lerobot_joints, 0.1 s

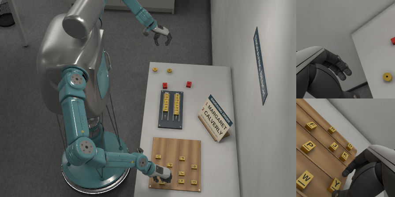R joints 61 75 -95 96 33 -24 61, 459 -437 843, 3 0 -100, 100 0 3, 20, tips 15 23 124, 15 71 126, 6 44 74. L joints 85 86 -100 131 39 -62 76, 407 369 979, 0 -1 -100, -97 -24 0, 35, tips 15 -22 124, 24 -72 125, 6 -72 125. Torso joints 363. Base. Camera 458 -1265 2446, -5 64 -77, 100 8 0
{"right_j1.pos": 61.4, "right_j2.pos": 75.2, "right_j3.pos": -94.9, "right_j4.pos": 96.3, "right_j5.pos": 33.1, "right_j6.pos": -24.4, "right_j7.pos": 60.8, "right_grip.pos": 21, "right_thumb_x.pos": 14.8, "right_thumb_y.pos": 22.6, "right_thumb_z.pos": 124.1, "right_index_x.pos": 15.2, "right_index_y.pos": 71.3, "right_index_z.pos": 125.5, "right_middle_x.pos": 6.3, "right_middle_y.pos": 43.8, "right_middle_z.pos": 73.9, "left_j1.pos": 85.0, "left_j2.pos": 85.6, "left_j3.pos": -100.0, "left_j4.pos": 131.5, "left_j5.pos": 38.9, "left_j6.pos": -61.5, "left_j7.pos": 76.0, "left_grip.pos": 37, "left_thumb_x.pos": 15.3, "left_thumb_y.pos": -21.9, "left_thumb_z.pos": 124.0, "left_index_x.pos": 23.6, "left_index_y.pos": -72.0, "left_index_z.pos": 125.1, "left_middle_x.pos": 6.1, "left_middle_y.pos": -72.4, "left_middle_z.pos": 124.8, "t1.pos": 362.6, "forward.pos": 0.0, "left.pos": 0.0, "turn_left.pos": 0.0}

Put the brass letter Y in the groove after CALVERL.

{"right_j1.pos": 59.7, "right_j2.pos": 74.2, "right_j3.pos": -94.2, "right_j4.pos": 95.3, "right_j5.pos": 30.8, "right_j6.pos": -24.0, "right_j7.pos": 62.9, "right_grip.pos": 18, "right_thumb_x.pos": 14.8, "right_thumb_y.pos": 24.6, "right_thumb_z.pos": 124.1, "right_index_x.pos": 15.2, "right_index_y.pos": 68.3, "right_index_z.pos": 125.5, "right_middle_x.pos": 6.3, "right_middle_y.pos": 44.0, "right_middle_z.pos": 74.2, "left_j1.pos": 85.0, "left_j2.pos": 85.6, "left_j3.pos": -100.0, "left_j4.pos": 131.5, "left_j5.pos": 38.9, "left_j6.pos": -61.5, "left_j7.pos": 76.0, "left_grip.pos": 37, "left_thumb_x.pos": 15.4, "left_thumb_y.pos": -21.5, "left_thumb_z.pos": 124.1, "left_index_x.pos": 23.5, "left_index_y.pos": -72.1, "left_index_z.pos": 125.2, "left_middle_x.pos": 6.1, "left_middle_y.pos": -72.7, "left_middle_z.pos": 124.9, "t1.pos": 362.6, "forward.pos": -0.1, "left.pos": -0.1, "turn_left.pos": 0.0}
